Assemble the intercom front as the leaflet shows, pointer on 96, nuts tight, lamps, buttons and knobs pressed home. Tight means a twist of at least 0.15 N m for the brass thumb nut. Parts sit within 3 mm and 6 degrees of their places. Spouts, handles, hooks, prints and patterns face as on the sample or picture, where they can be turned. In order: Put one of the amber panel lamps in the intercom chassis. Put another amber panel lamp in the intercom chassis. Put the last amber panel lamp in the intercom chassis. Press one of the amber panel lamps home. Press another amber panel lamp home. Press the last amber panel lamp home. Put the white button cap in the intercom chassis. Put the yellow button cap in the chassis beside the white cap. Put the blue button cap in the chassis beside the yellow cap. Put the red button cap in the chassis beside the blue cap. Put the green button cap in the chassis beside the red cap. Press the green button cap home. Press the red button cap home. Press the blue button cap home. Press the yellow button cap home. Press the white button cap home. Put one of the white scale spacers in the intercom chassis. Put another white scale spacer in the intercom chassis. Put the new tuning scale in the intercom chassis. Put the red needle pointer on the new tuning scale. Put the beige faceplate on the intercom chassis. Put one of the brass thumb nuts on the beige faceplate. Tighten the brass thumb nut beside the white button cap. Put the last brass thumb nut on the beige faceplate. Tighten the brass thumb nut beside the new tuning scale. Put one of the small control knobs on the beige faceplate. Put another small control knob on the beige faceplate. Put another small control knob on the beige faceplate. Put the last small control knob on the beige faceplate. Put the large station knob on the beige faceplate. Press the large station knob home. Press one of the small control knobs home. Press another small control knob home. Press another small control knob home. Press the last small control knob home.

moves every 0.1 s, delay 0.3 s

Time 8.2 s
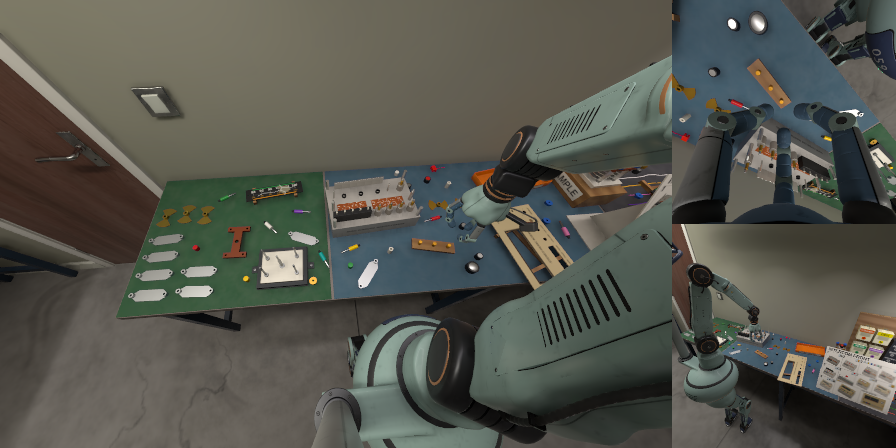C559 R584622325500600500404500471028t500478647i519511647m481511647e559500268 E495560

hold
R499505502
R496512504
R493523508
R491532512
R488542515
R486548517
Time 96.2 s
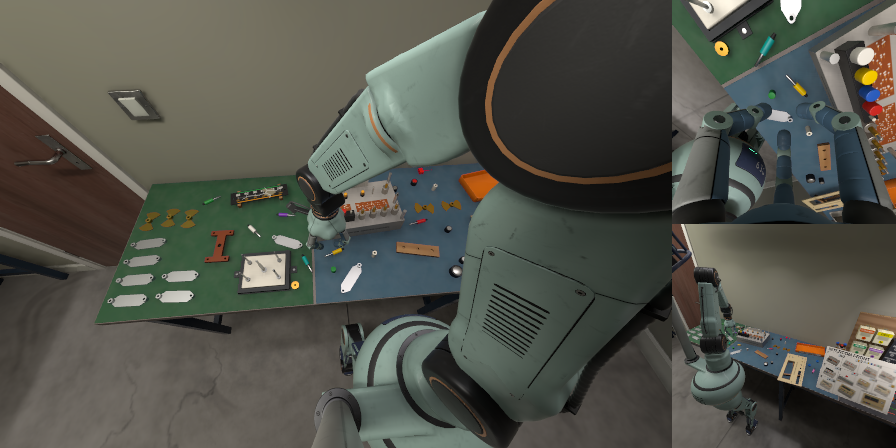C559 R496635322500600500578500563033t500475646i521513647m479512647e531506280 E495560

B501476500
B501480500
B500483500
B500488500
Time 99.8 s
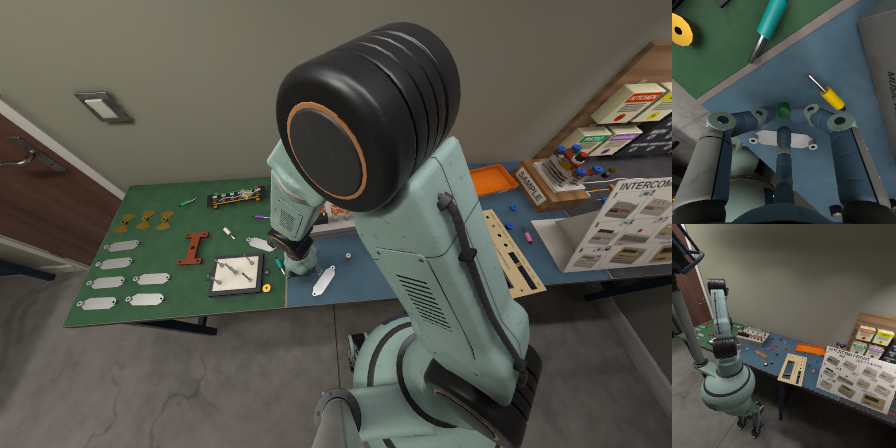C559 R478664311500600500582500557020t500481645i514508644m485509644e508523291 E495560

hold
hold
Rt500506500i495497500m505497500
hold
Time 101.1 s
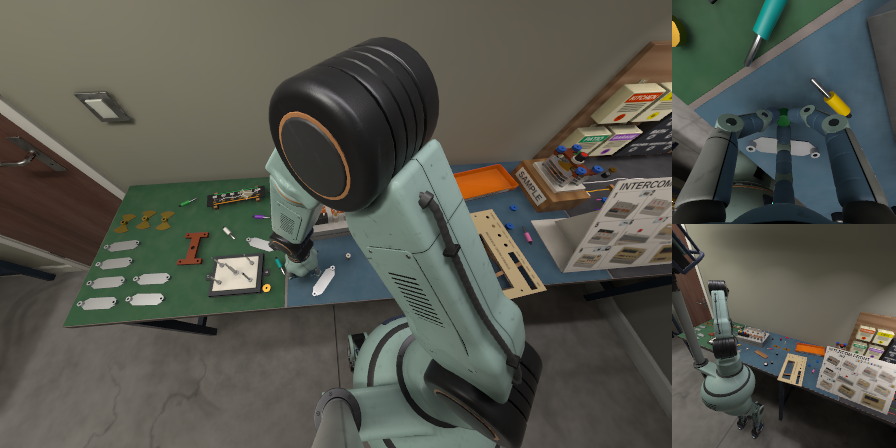C559 R478667311500600500582500557011t500486646i512506646m488507646e506525293 E495560

hold
R500498500
R500493500
R501486501
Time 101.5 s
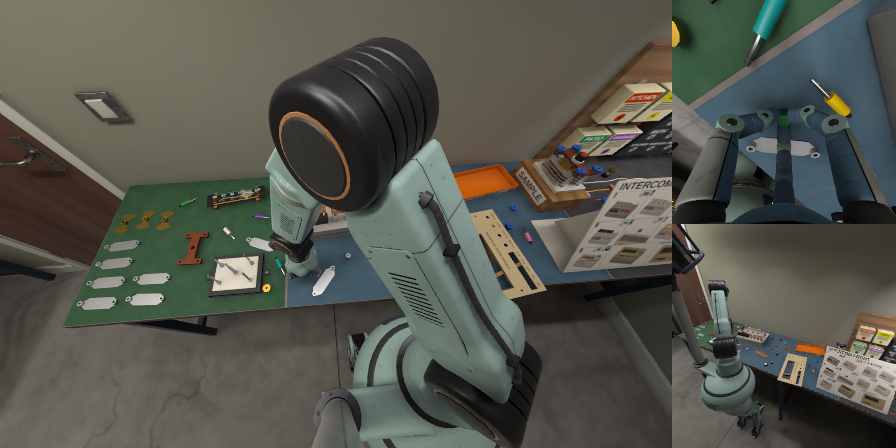C559 R478667311500600500582500557011t500487646i512506646m488507646e506525293 E495560

R502475505500499500500
R504465511499497500500
R506456518499495500500
R509450526500493500500
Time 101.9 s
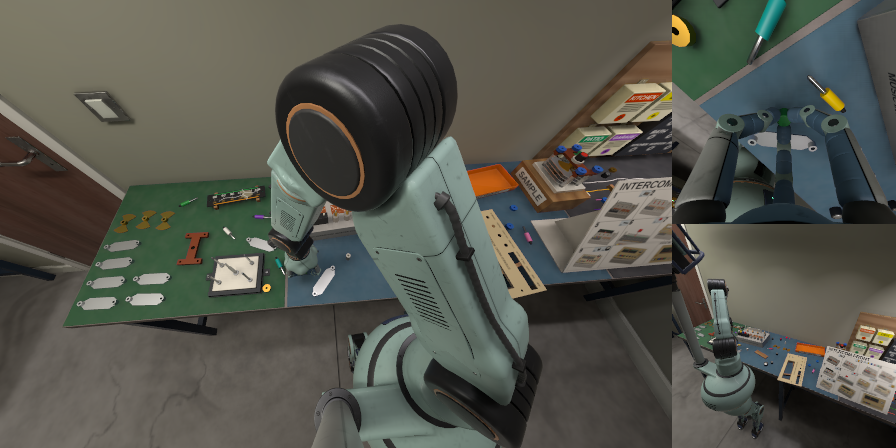C559 R478663312500600500582500557011t500487646i512506646m488507646e508522291 E495560

R513452534500490499500
R515459541500488499500
R517472549500486500500
R519483553500485500500
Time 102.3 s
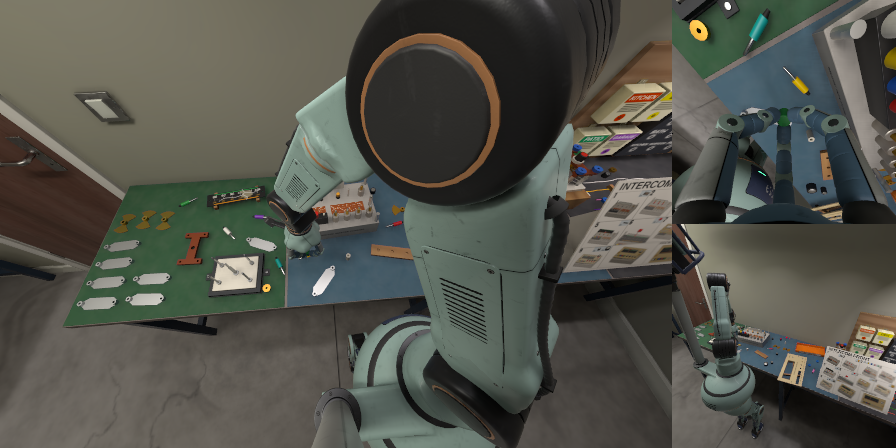C559 R481643321499600500576500565011t500487646i511506646m488507646e520513286 E495560

R518493547500487499500
R514499537500490499500
R509502523500493500500
R504503511
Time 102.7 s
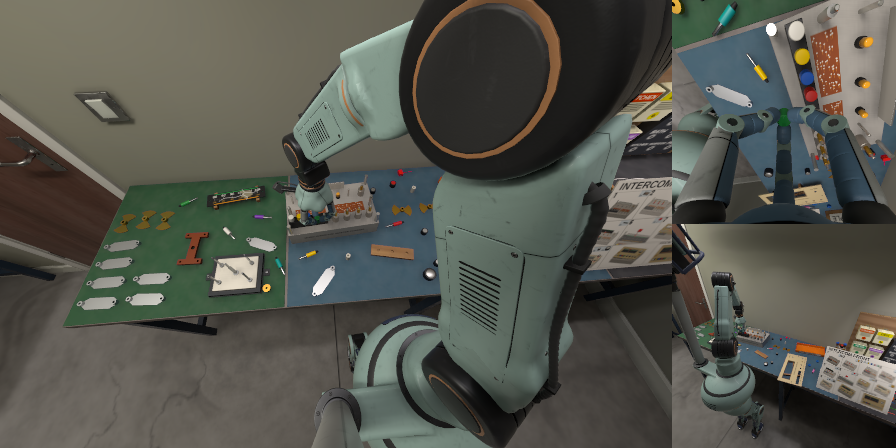C559 R489631342500600500561501579011t500487646i511506646m488507646e528511289 E495560

R501502503
hold
R500500500
hold
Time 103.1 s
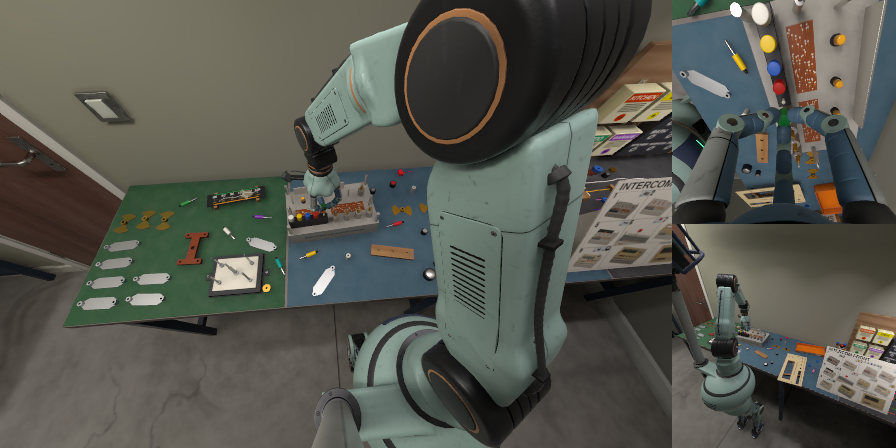C559 R493632351500600499554501584011t500487646i511506646m488507646e529514295 E495560

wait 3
R499504499
R499509499
R499514499
R500516499
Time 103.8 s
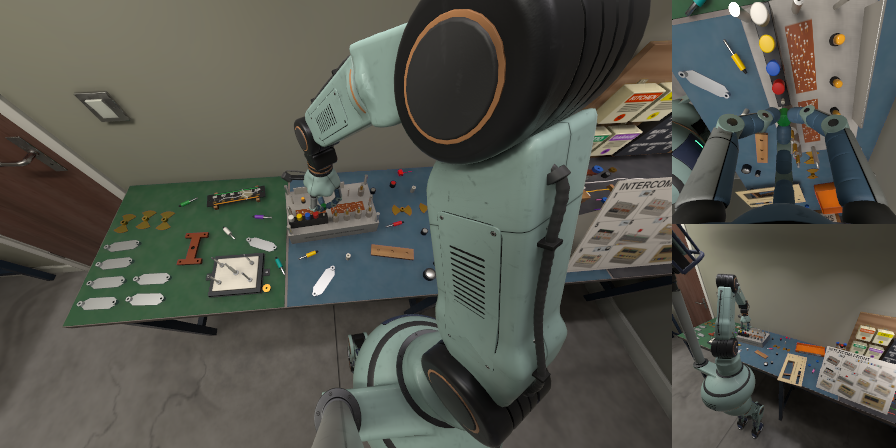C559 R493632351500600500555500584011t500487646i511506646m488507646e529514295 E495560

R500514499500499500500
R500510500
R500507500t500513493i485490491
R500505500
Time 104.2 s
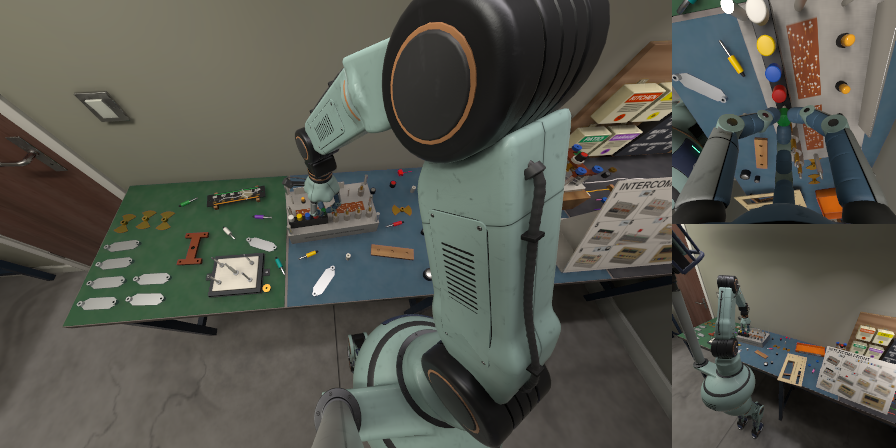C559 R492638350500600500554500584011t500487646i511506646m488507646e527516297 E495560

hold
hold
R500501500t500510495i488492493m512493493
Rt500503498i496497498m504497498
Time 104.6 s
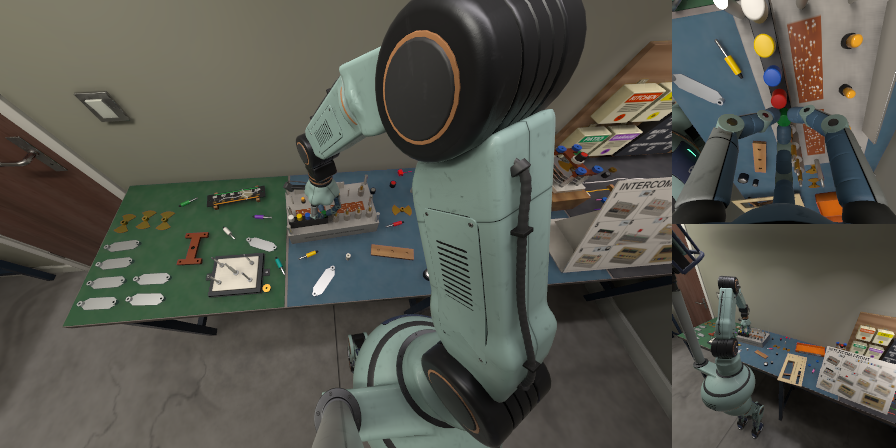C559 R492641350500600500554500584010t500487646i512506646m488507646e526518299 E495560

Rt500499500i501500500m499500500
Rt500497500i503502500m497501500
Rt500495500i504503500m496502500
Rt500494500i505503500m495503500
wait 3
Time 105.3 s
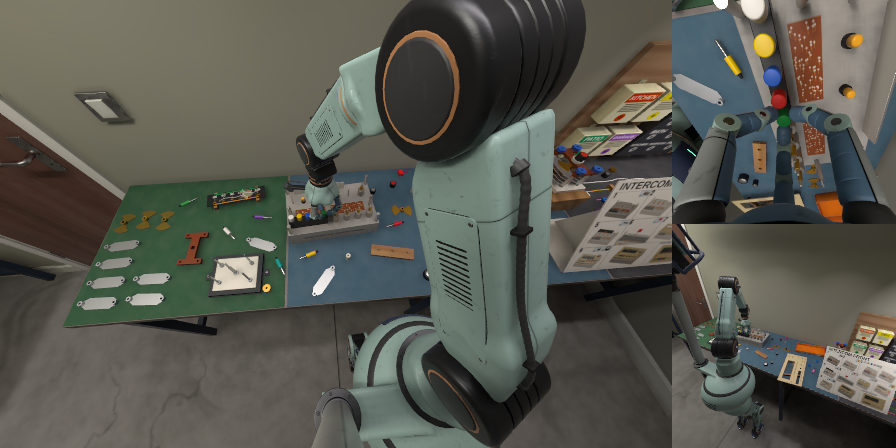C559 R492641350500600500554500584017t500483646i515508646m486508646e526518299 E495560

R500499500
hold
R500498500
R500496501
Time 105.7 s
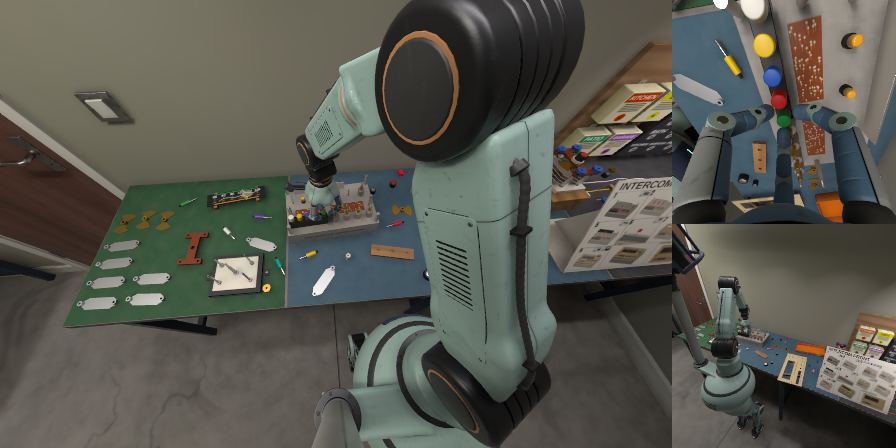C559 R492641350500600500554500584026t500479646i518510646m482510646e526518299 E495560

R500491501
R500487500t500504500i496498500m504498500
R500488500
R500493500t500504500i496498500m504498500
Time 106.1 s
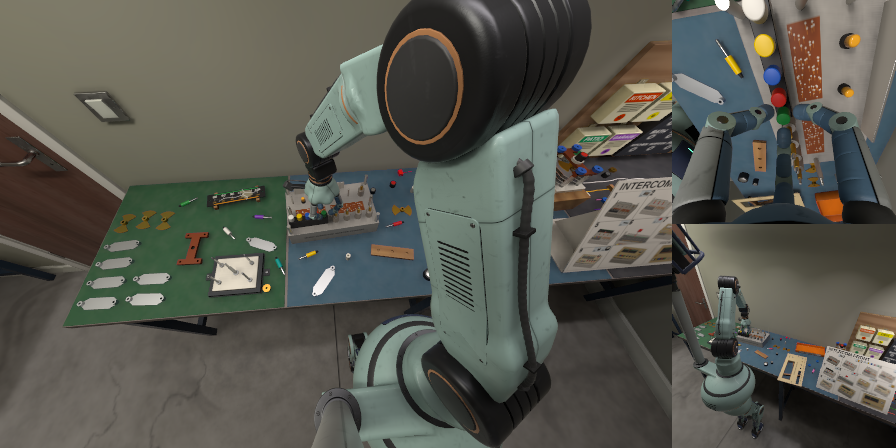C559 R492640351500600500554500584026t500479646i518510646m482510646e526517298 E495560

R500497500t500504500i496498500m504498500
R500500500t500504500i496498500m504498500
Rt500504500i496498500m504498500
R500502500t500504500i496498500m504498500
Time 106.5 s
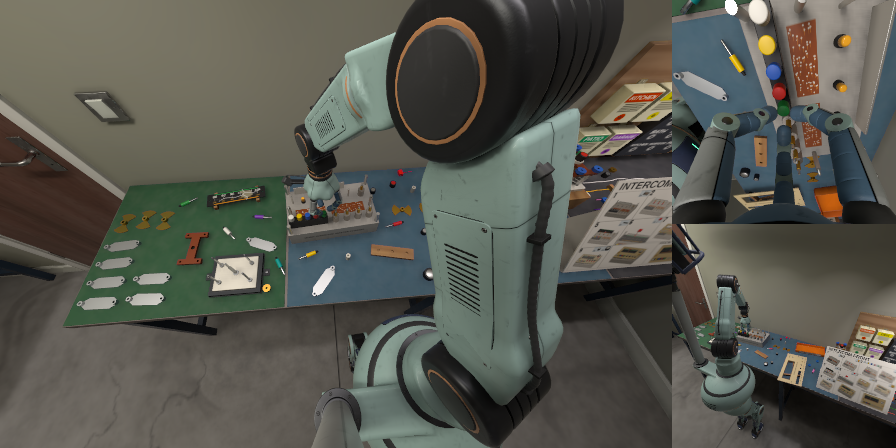C559 R492636351500600500554500584017t500483646i514508646m486508646e528516296 E495560

R500506500t500504500i496498500m504498500
R500511500t500504500i496498500m504497500
R500515500t500504500i496497500m504497500
R500515500t500504500i496497500m504497500
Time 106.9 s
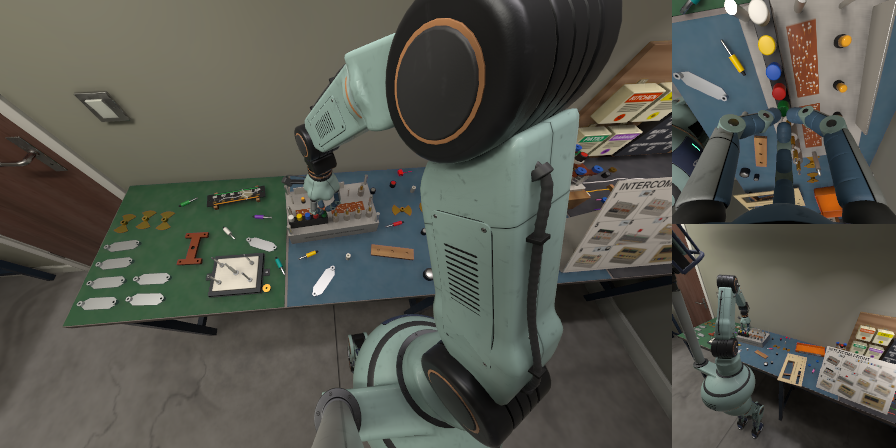C559 R492636351500600500554500584007t500488646i510506647m490506647e528516296 E495560

R500515499t500504500i496498500m501500500
R500512499i497499500
R500503499t500503498i495497497m506497497
R499493499t500506496i491494494m510494494
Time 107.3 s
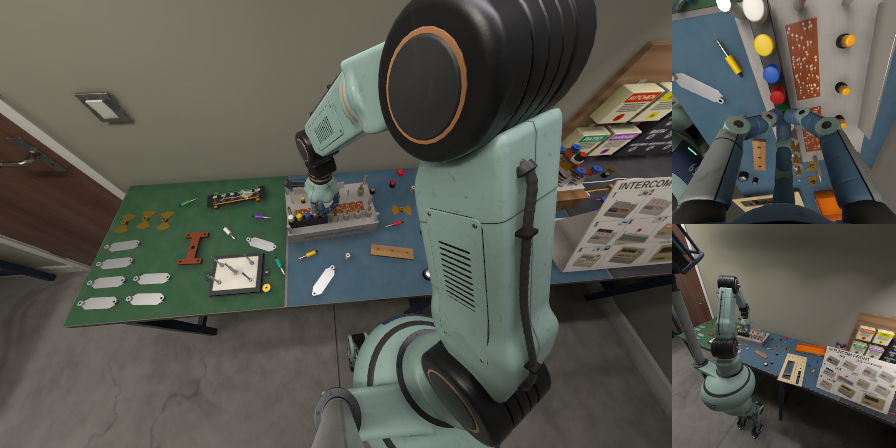C559 R492639351499600500554500584002t500491647i508504647m492504647e526517299 E495560

R496489499
R491490498t500505497i491494495
R486496498
R484502498
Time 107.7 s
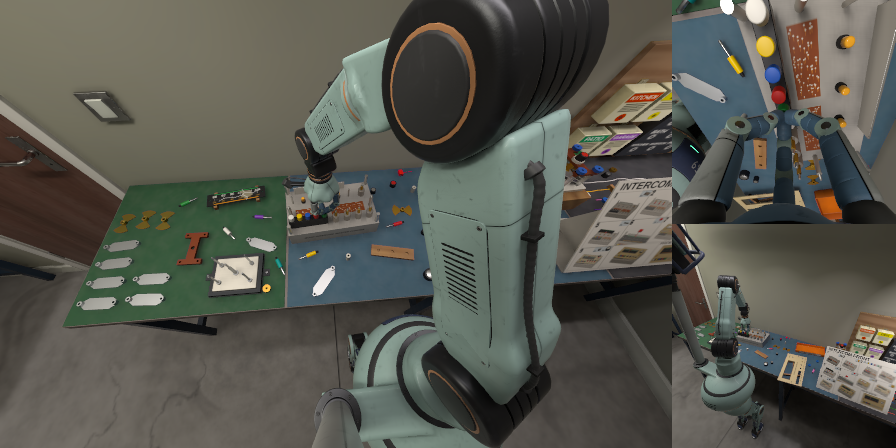C559 R492638350500600500554500584000t500493646i506504647m493504647e527516297 E495560

R490507499
R497511499
R500515499
R500516500t500502499i496498498m504498498
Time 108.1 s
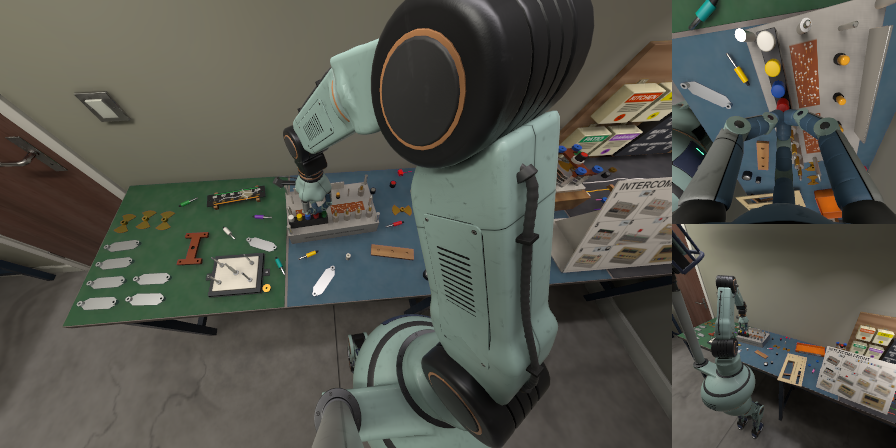C559 R486636349500600500554500584000t500493646i506503647m493503646e525517296 E495560

R501516499t500504499i495498498m506498498
R501513499t500506497i493497497m508497497
R501503499499500499500t500507497
R500493499i493496497
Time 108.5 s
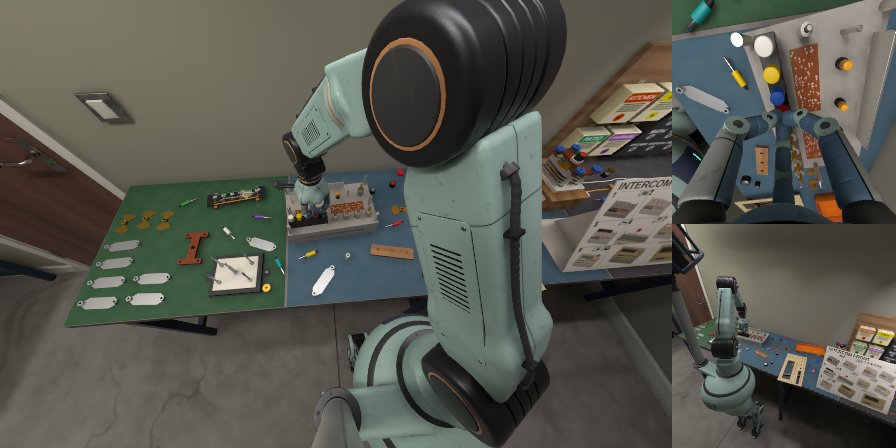C559 R485639350499600501554500584000t500492646i505502645m494502645e523518299 E495560

R496489499
R491490499
R486497498
R484502498
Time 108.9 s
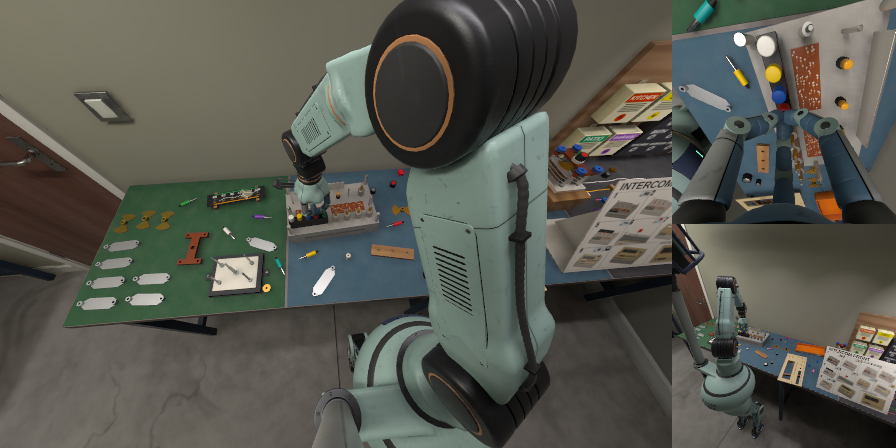C559 R486637349500600500554500584000t500493646i506503646m494503646e524518297 E495560

R490507498
R497511499
R500515500t500502499i496498498m504498498
R500516500
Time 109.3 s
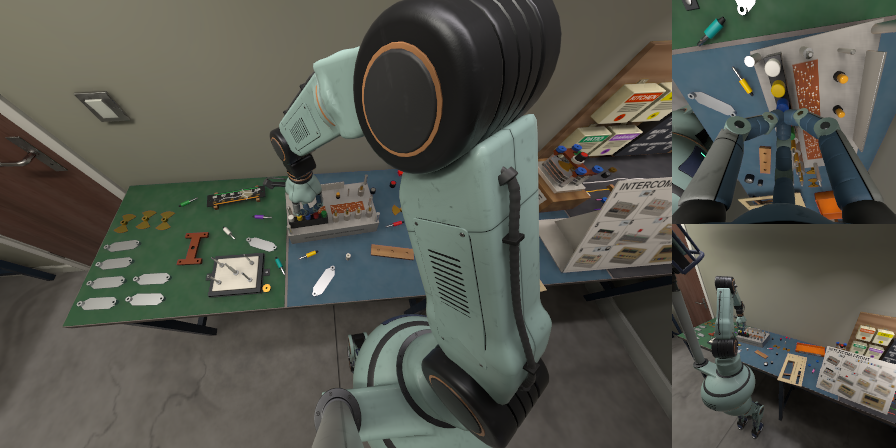C559 R481636348500600500554500584000t500493646i506503646m494503646e522518296 E495560

R500516499t500505498i494497497m507497497
R500513499t500507497i492496497m508497497
R500503499
R500493499i492496496
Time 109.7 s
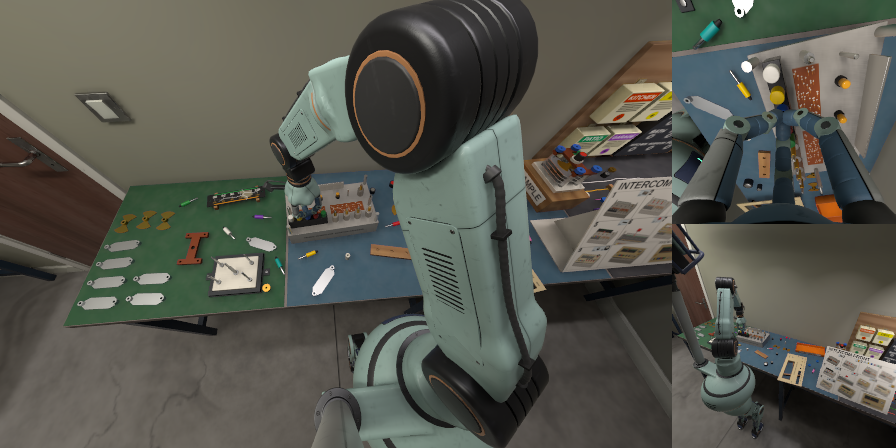C559 R479639349500600501554500584000t500491646i506502645m494502645e520520298 E495560

R496490499m508496496
R492491499
R494495499
Rm509496495
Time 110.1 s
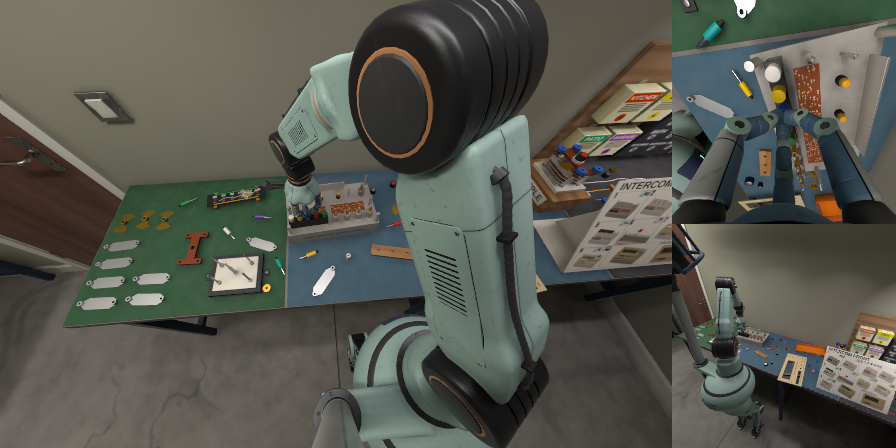C559 R479637348500600500554500584000t500492646i506503646m494503646e521519297 E495560

R500500500
hold
R499501500t500503498i495497497m505498497
R492501499t500503499i496498498m504498498
R486503497
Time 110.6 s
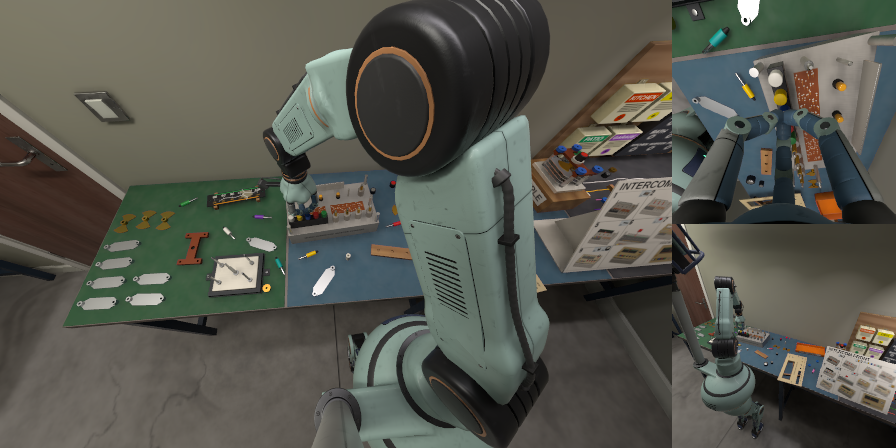C559 R477635348500600500554500584000t500492646i506503646m494503646e520518296 E495560

R490507498
R497512499
R500515500t500503498
R501516500
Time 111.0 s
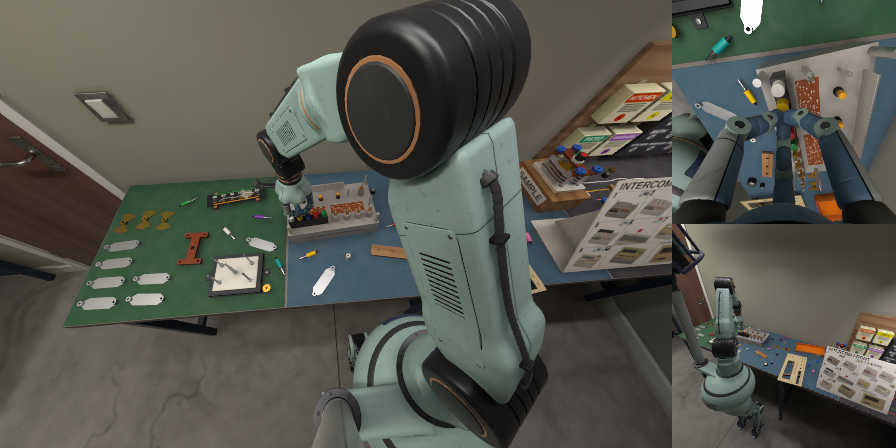C559 R474636347500600500554500584000t500492647i506503647m493503647e519519296 E495560

R501516499t500507496i492496496m508497496
R500513499m509497496
R500503499
R500493499
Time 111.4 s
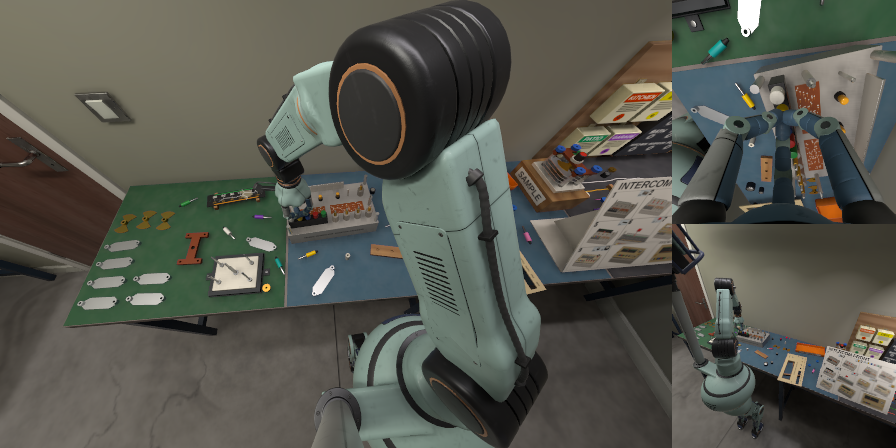C559 R473639348499600501554500584000t500491646i506502645m494502645e516521298 E495560

R496490499
R491490498
R486496498
R484502498
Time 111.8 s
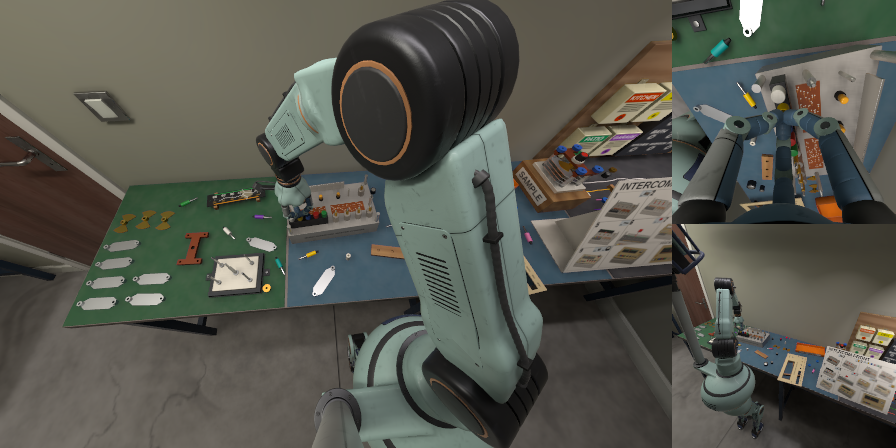C559 R473637347500600500554500584000t500492646i506503646m494503646e518520297 E495560

R490508498
R497512499
R500514500t500504499i495497498m505498498
R501515500i496498498
